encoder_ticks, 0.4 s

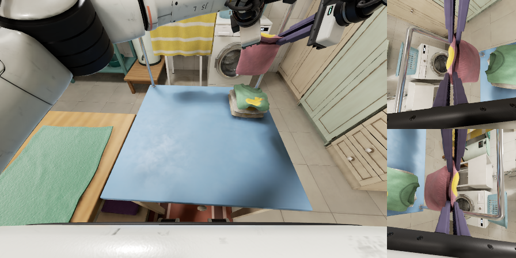R joints 120 59 -109 89 -89 44 -54, 675 -311 1064, 78 24 -58, 62 -16 77, 8. L joints 108 -12 -97 49 -106 46 -18, 685 -204 1064, 73 -42 -54, -65 -16 -75, 8. Torso joints 266. Base. Head 0 52. Camera 145 0 1228, 61 0 -79, 0 -100 0
3410,2722,813,3066,1037,2554,1434,8,3277,1909,942,2608,840,2577,1847,8,266,0,0,2048,2049,2641

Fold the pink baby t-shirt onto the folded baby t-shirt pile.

3400,2737,779,3104,997,2513,1474,8,3260,1930,914,2663,795,2559,1910,8,267,0,0,2048,2049,2640
